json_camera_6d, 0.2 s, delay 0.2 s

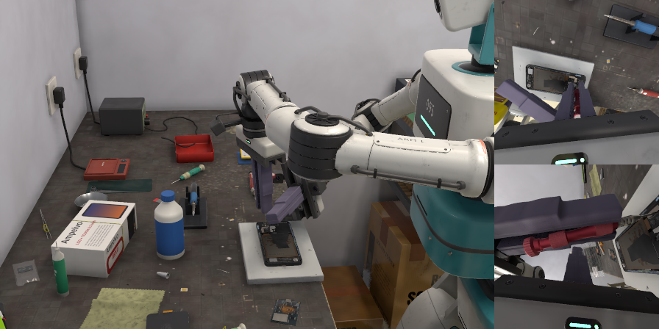R 52 98 1089, -46 36 -81, 30 92 25, 0. L 36 84 1210, 8 89 44, -44 -37 82, 11. Base. Camera 646, 1 -91 -41
{"right": {"position": [0.052, 0.098, 1.089], "rotation": [-0.839, 0.130, 0.529, 0.298, 0.923, 0.245], "gripper": 0.000}, "left": {"position": [0.036, 0.084, 1.210], "rotation": [-0.895, 0.257, -0.366, -0.440, -0.366, 0.820], "gripper": 0.011}, "base": [0.000, 0.000, 0.000]}

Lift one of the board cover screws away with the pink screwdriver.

{"right": {"position": [0.052, 0.098, 1.089], "rotation": [-0.839, 0.130, 0.529, 0.298, 0.923, 0.245], "gripper": 0.000}, "left": {"position": [0.037, 0.085, 1.211], "rotation": [-0.895, 0.257, -0.365, -0.440, -0.366, 0.820], "gripper": 0.000}, "base": [0.000, 0.000, 0.000]}
